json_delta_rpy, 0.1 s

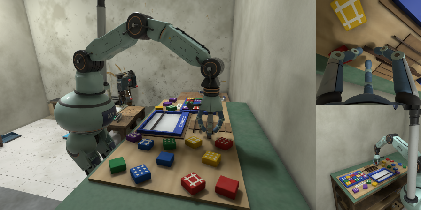R 611 -156 46, 0 0 -100, 2 100 0, 33, tips 0 -24 146, 21 12 146, -21 12 147. Base. Camera 597 -852 366, -27 92 -29, 96 26 -5

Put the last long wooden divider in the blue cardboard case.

{"arm": {"position": {"x": 0.0, "y": -1.1, "z": -3.4}}}
